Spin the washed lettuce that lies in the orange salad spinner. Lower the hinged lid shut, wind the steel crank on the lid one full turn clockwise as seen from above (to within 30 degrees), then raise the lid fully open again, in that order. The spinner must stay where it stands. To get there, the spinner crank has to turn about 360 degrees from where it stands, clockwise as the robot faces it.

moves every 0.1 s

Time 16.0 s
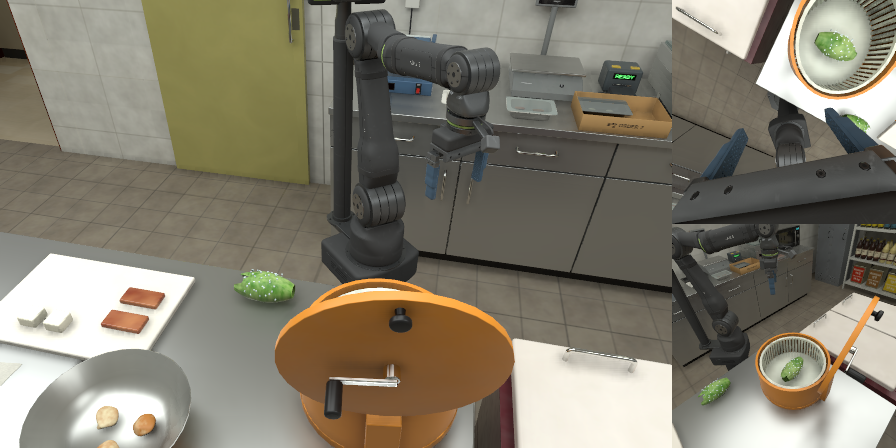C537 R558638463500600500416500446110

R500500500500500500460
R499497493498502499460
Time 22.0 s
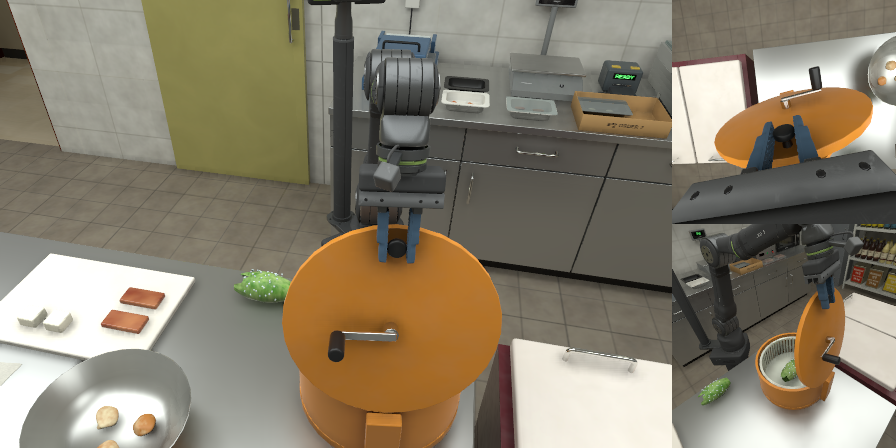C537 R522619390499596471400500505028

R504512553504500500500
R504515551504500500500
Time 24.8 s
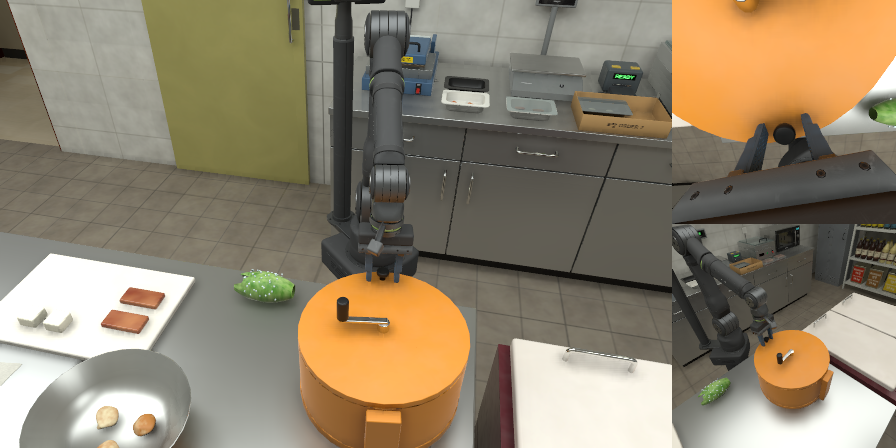C537 R525693456499600491400500505048

hold
R500489500500497500500
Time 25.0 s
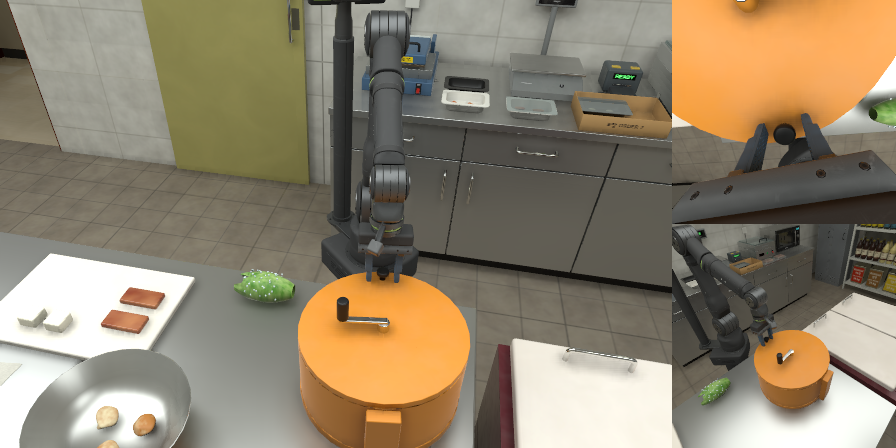C537 R525693456499600492400500505048

R500478499500492500500
R498470498501477502500
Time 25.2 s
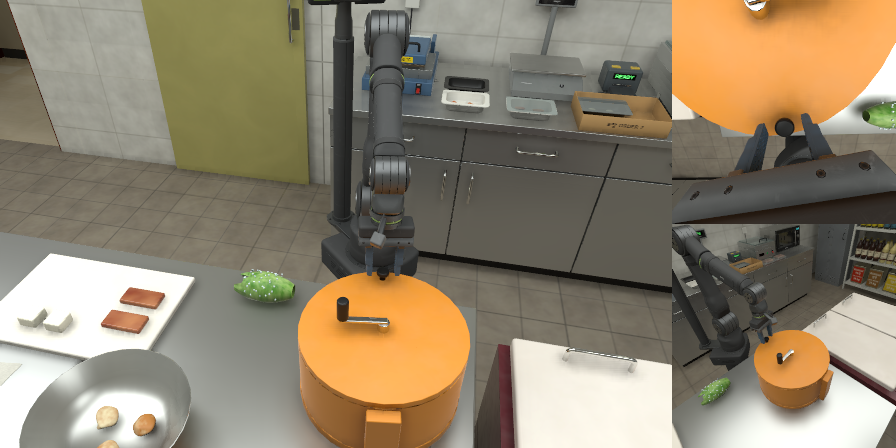C537 R525687456500600492400499495048

R496469495502462503500
R494473491502453504500
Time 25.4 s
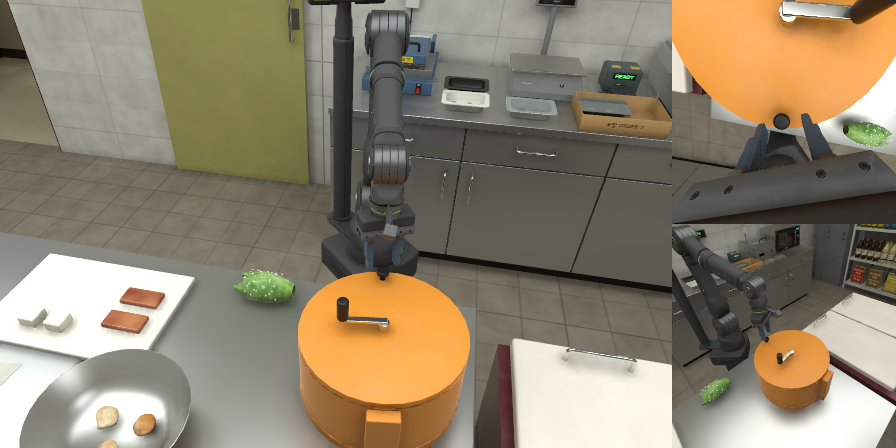C537 R524680455500600493407497464048

R491479487502449504500
R489485484502449503500
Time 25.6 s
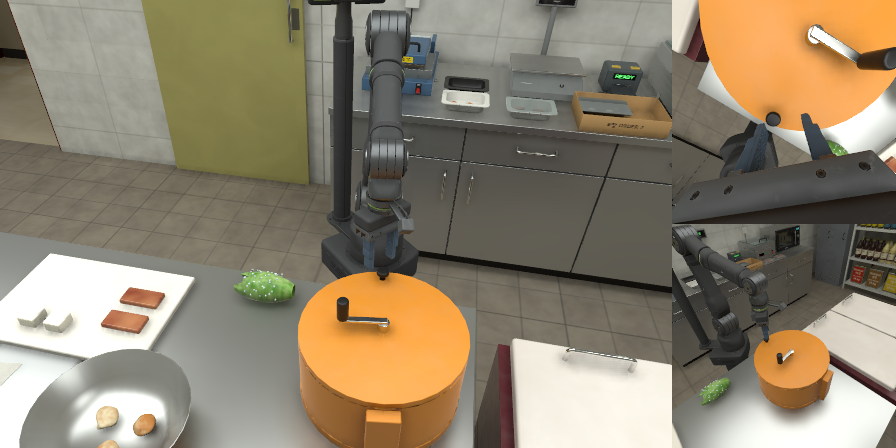C537 R522676452500600494427496432048

R488489481502449503500
R486491478501448503500
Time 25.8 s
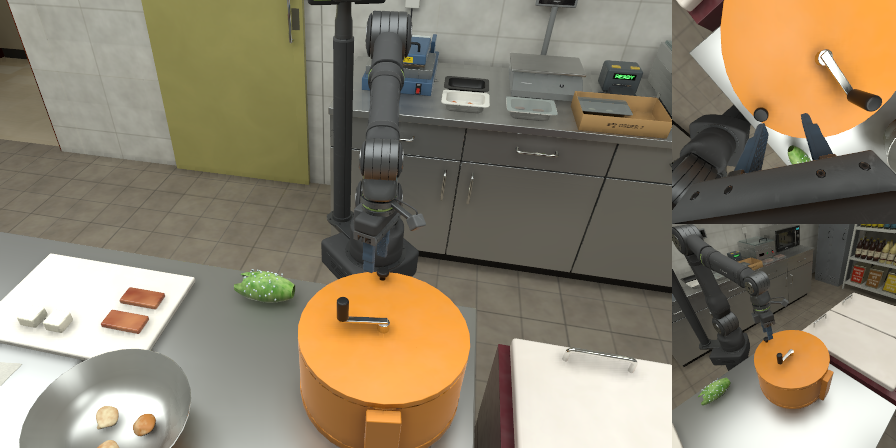C537 R519674447500600495459496409048

R484492476501449503500
R483494473502449502500
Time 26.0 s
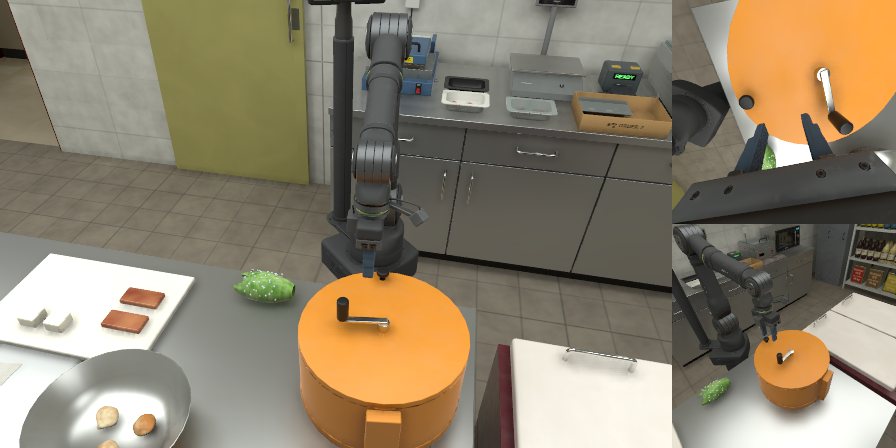C537 R516672442500600496496496400048

R482496472502449502500
R481498470501448502500
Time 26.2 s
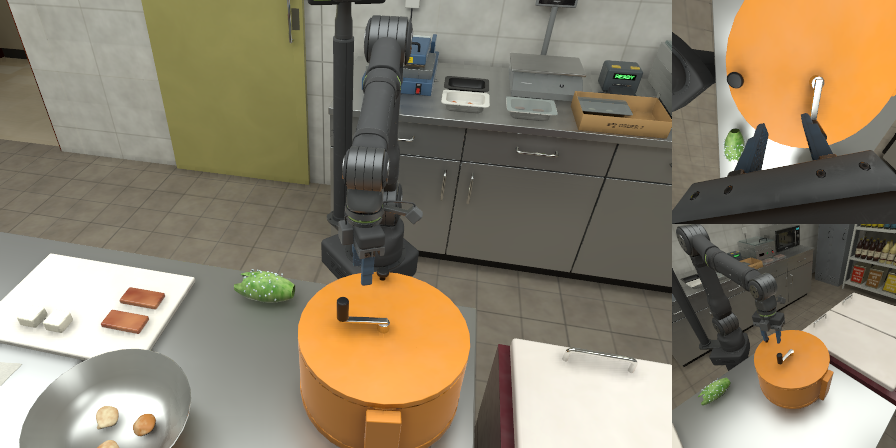C537 R512671435500600498534498406048

R480499470501449501500
R482501472501452501500
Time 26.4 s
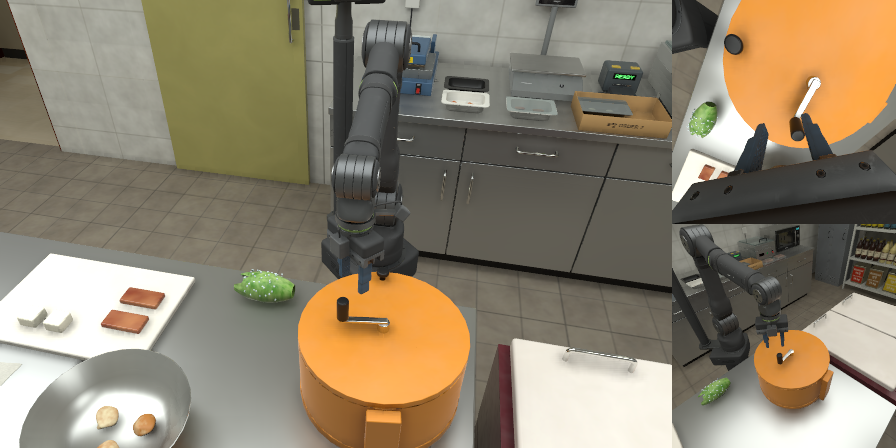C537 R507671429500600499566499425048

R484502476501456501500
R490503484501468501500
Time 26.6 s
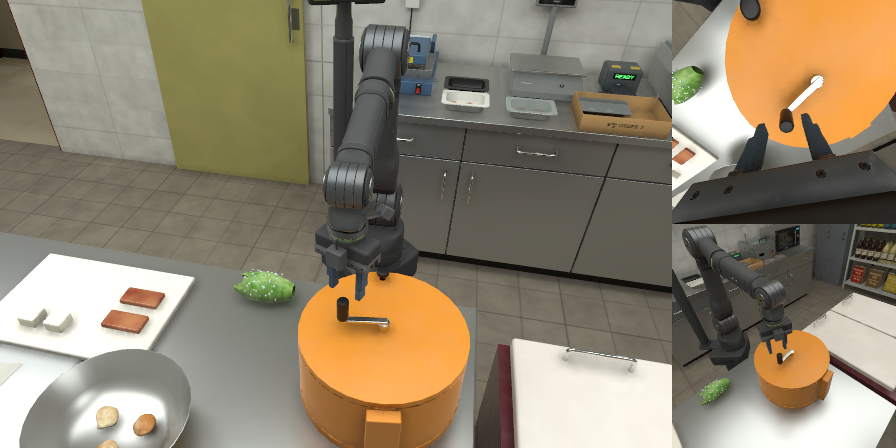C537 R505671424500600500586500449048

R494504491500479500500
R498502497500488500500
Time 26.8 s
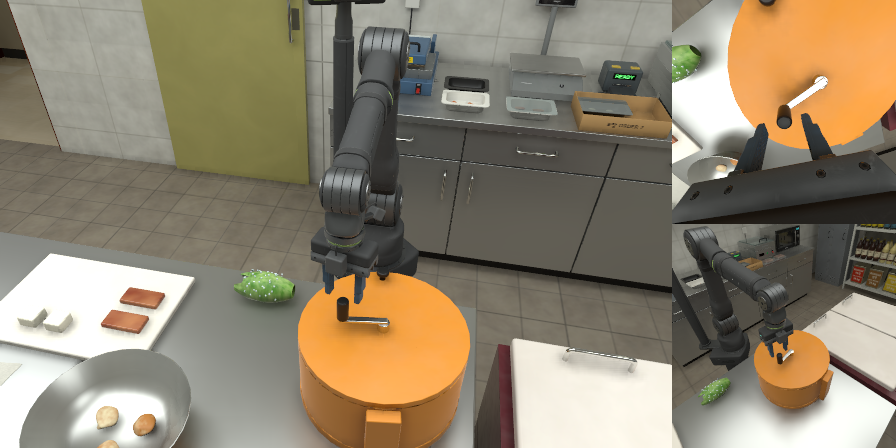C537 R504672423500600500592500460048

R499501499500494500500
hold
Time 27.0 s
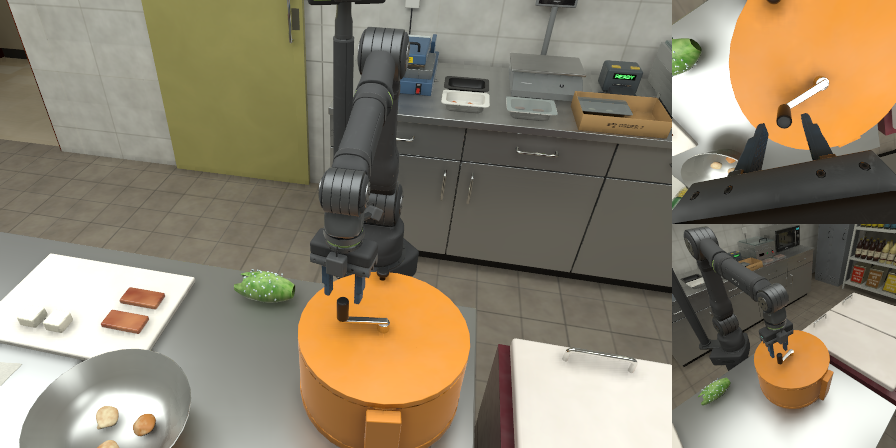C537 R504672422500600500593500463048

hold
hold
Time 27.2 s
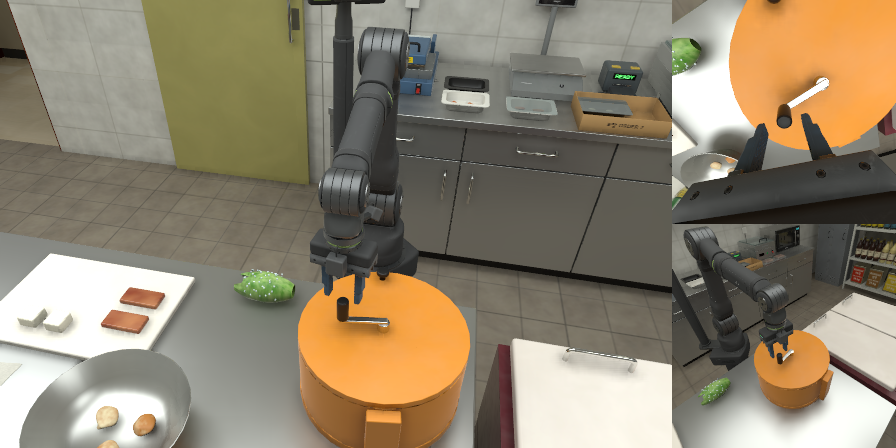C537 R504672422500600500593500463048

R500515498
R499529497500500500494
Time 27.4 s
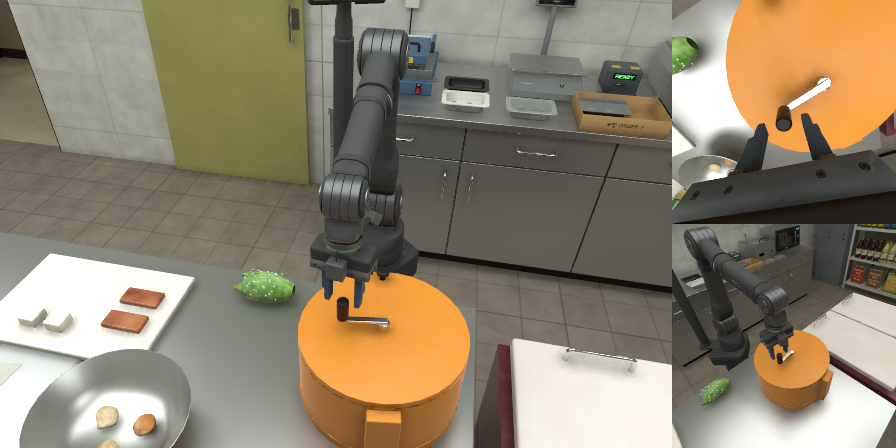C537 R504677422500600500593500463048

R499529497
R499520499499500500460
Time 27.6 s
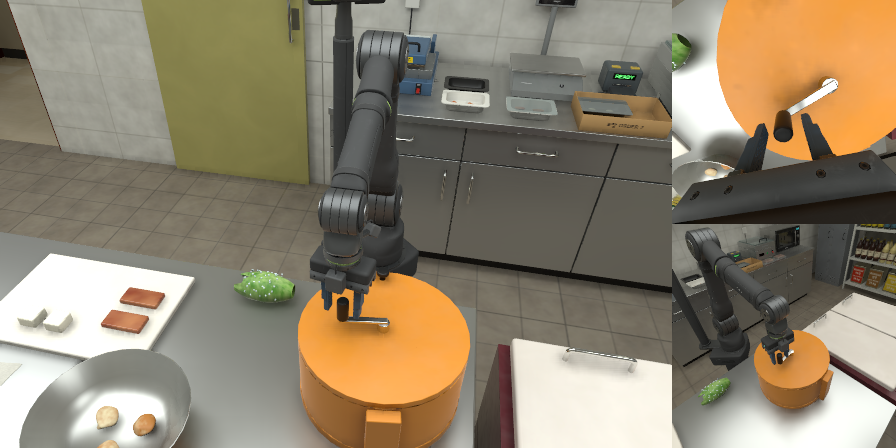C537 R503682421500600500593500463038

R500512500500500500460
R500504501500500500473
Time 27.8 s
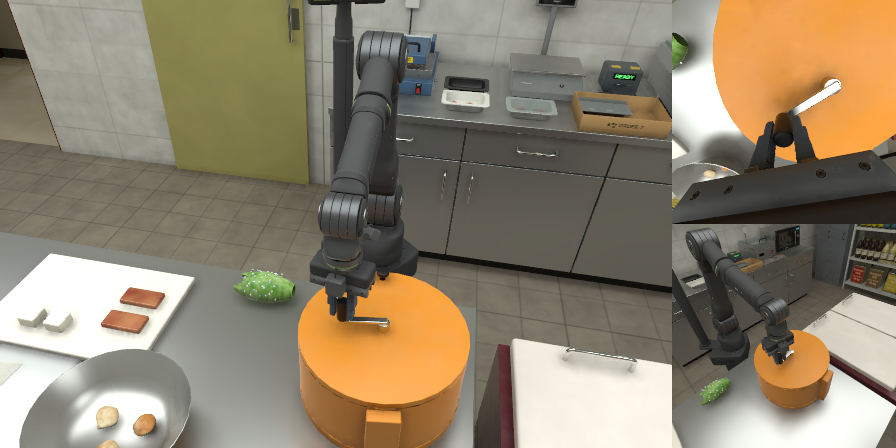C537 R503684421500600500593500463024

hold
R500503501500501500500
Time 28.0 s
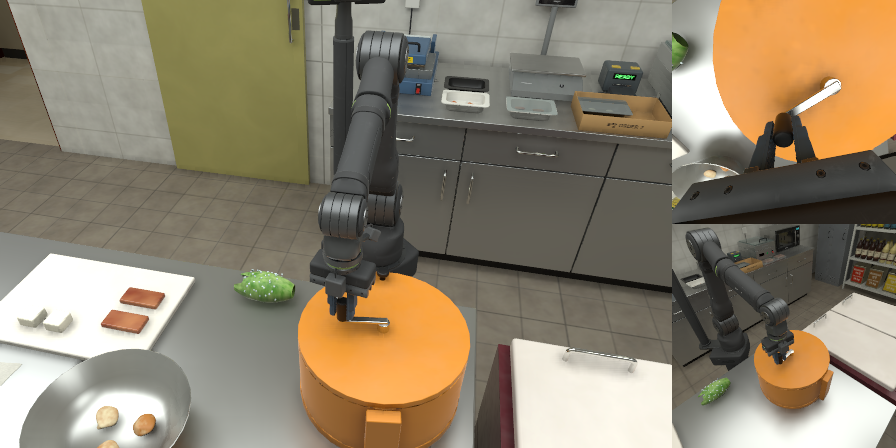C537 R503684422500600500593500463024

R501503504500505500500
R501503509500512500500
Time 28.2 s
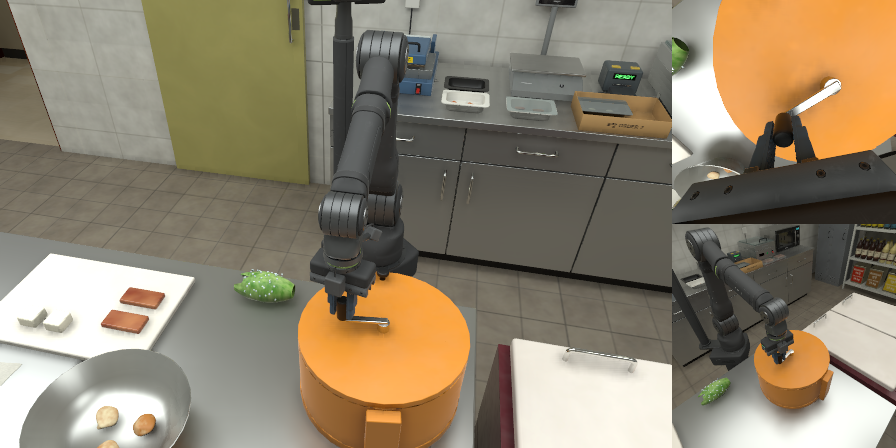C537 R503684422500600500591500458024

R503503515500520500500
R505503519500527500500
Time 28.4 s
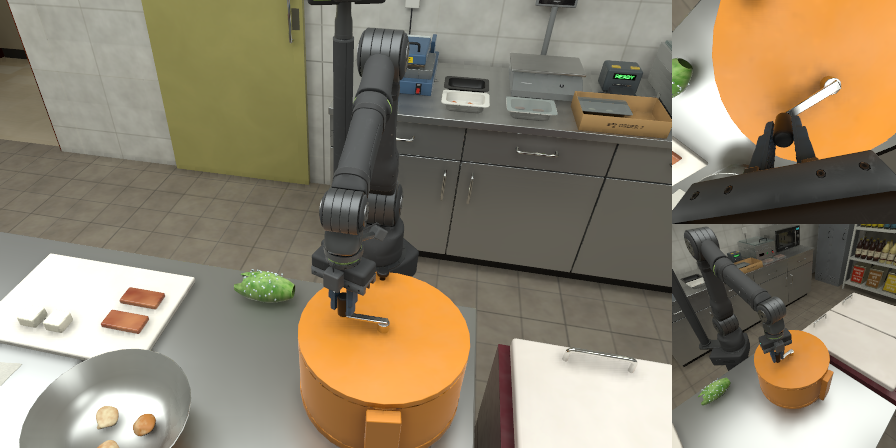C537 R504684426500600500583500444024

R509503523500533500500
R512503525500536500500
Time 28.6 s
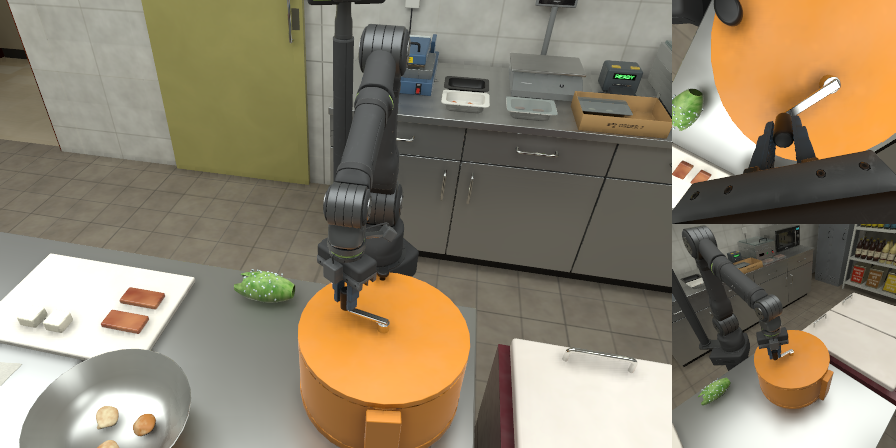C537 R505684430499600500565500424024

R517503524500537499500
R520503522500537499500
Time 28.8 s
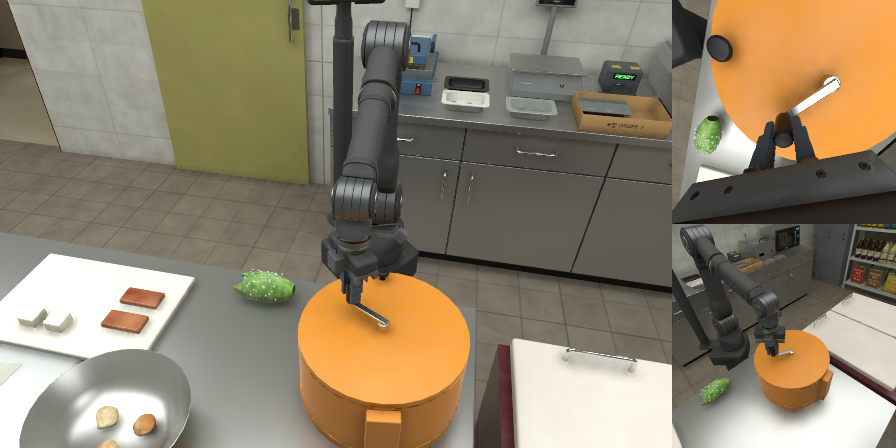C537 R508684435499600500542500409024

R523503519500537499500
R525503515500537499500
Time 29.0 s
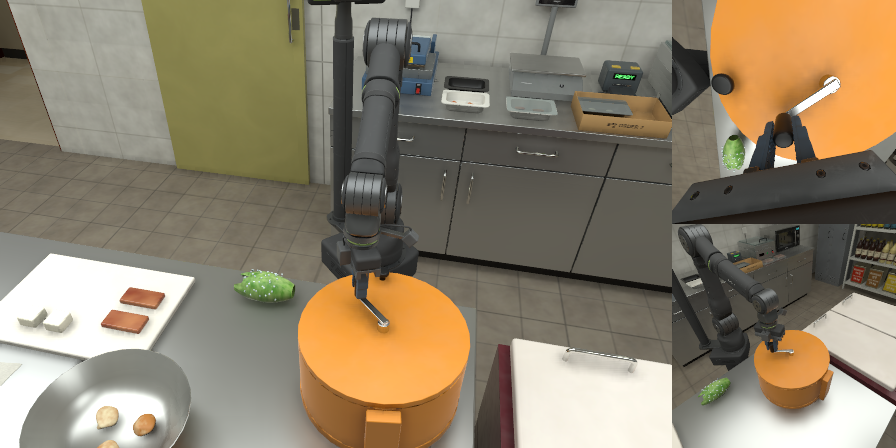C537 R513684438499600500515500401024

R527503511500536499500
R528503507500536499500
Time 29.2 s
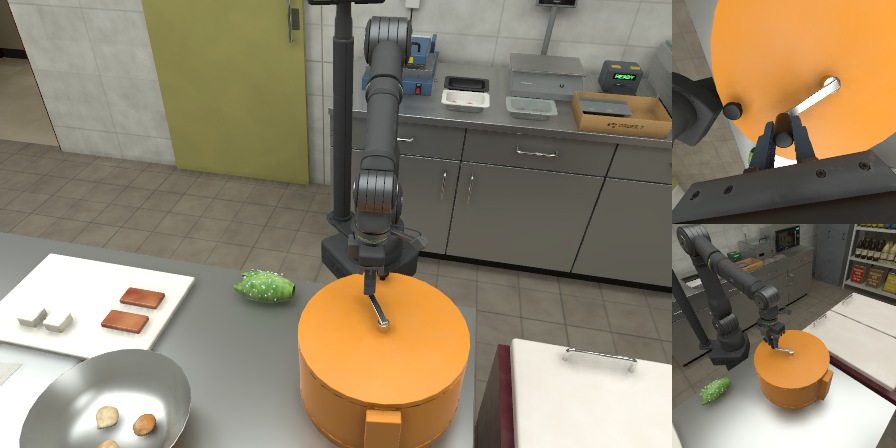C537 R518684441499600500487500401024

R529503503499537499500
R528503499499536499500
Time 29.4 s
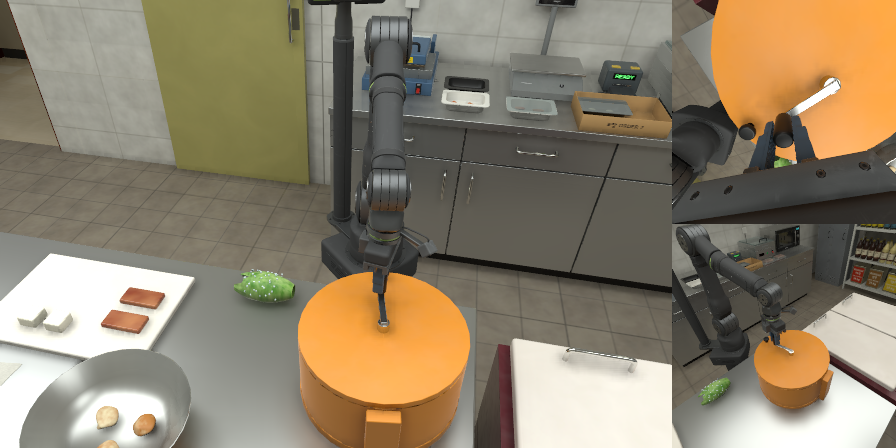C537 R524684441499600501460500408024

R528503495499536499500
R527503491499536499500
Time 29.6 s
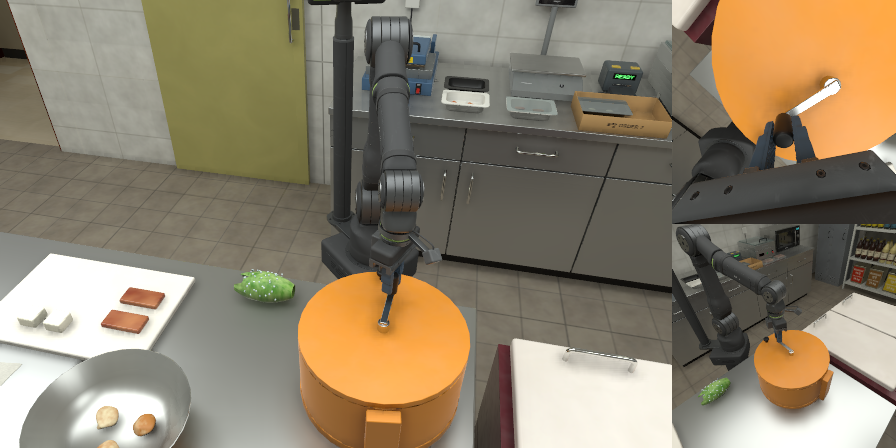C537 R530684440499600501437500423024

R525503487499537499500
R523503485499536499500
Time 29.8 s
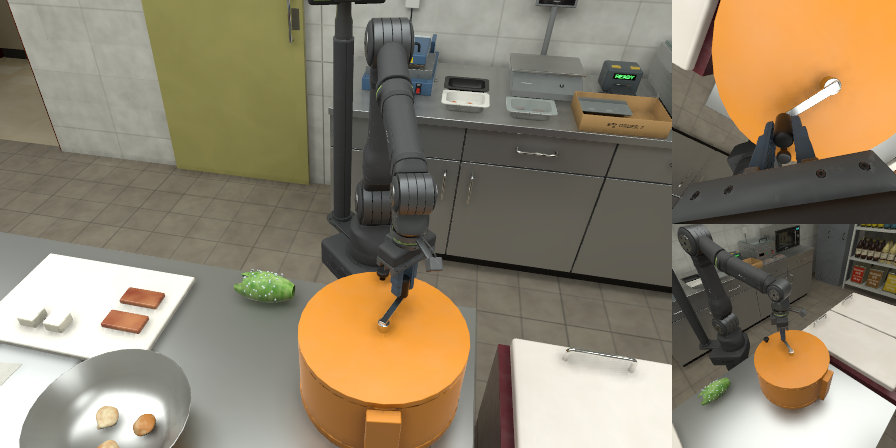C537 R535684438500600501418500443024

R520503481499536500500
R518503479499537500500
